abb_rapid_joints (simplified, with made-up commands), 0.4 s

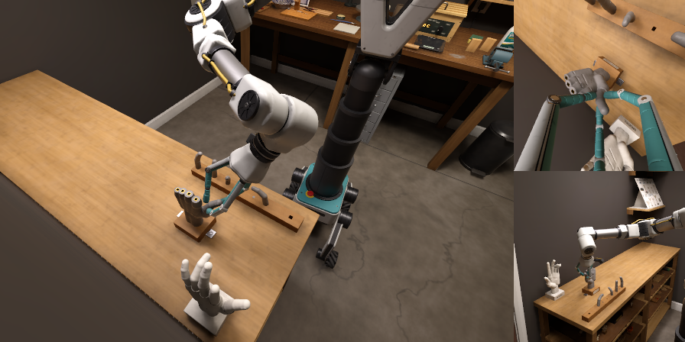R joints 63 35 -72 90 -146 101 144, 620 -250 148, 31 -48 -82, 20 88 -43, 19, tips 0 -13 200, 14 9 199, -16 10 200. Torso joints 448. Base. Camera 871 -26 653, -60 -25 -76, -43 90 3
MoveAbsJ [62.6,35.4,-72.0,89.8,-146.3,100.8,144.5], v10, fine, tool0;
g_MoveTo 19.2;
Set_thumb [0.0,-13.1,199.9];
Set_index [13.7,8.8,199.0];
Set_middle [-15.8,10.1,199.5];
Set_torso [448.4];
Set_base [0.0,0.0,0.0];

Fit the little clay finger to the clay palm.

MoveAbsJ [62.7,35.3,-72.0,90.0,-146.2,101.0,144.5], v10, fine, tool0;
g_MoveTo 31.1;
Set_thumb [0.0,-22.0,198.8];
Set_index [18.1,10.5,199.0];
Set_middle [-18.9,11.1,198.9];
Set_base [0.0,-0.2,0.0];
